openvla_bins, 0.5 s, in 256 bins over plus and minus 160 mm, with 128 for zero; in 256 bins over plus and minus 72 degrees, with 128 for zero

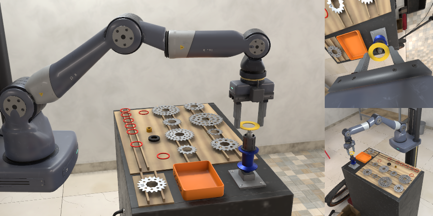R 242 41 1113, 1 93 37, 98 -8 19, 59. Base. Camera 624, -1 -93 -36

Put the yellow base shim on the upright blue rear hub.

130 139 131 128 128 128 114 128 128 128
